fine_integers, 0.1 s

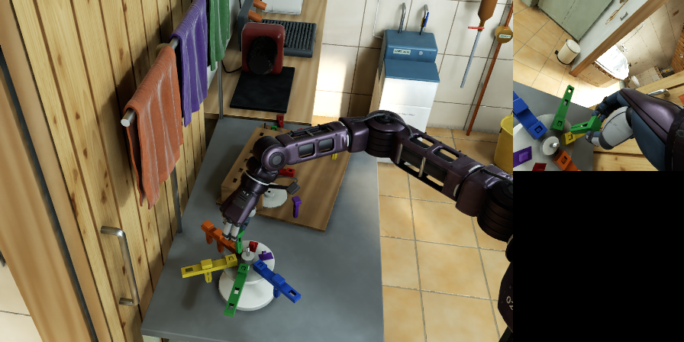R 530 -419 234, 8 -16 -98, 80 60 -3, 21, tips 13 22 104, 19 56 105, 5 55 105, -8 36 47, -18 35 43. Base. Camera 738 351 1093, -23 -73 -65, -96 29 2
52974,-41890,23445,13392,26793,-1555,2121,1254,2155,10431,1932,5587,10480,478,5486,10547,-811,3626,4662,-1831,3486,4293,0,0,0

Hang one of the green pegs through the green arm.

55486,-36141,23673,10489,27972,-1309,672,1254,3655,10031,1899,5005,10390,478,4486,10147,-817,3641,4633,-1804,3488,4297,-8,-2,-1
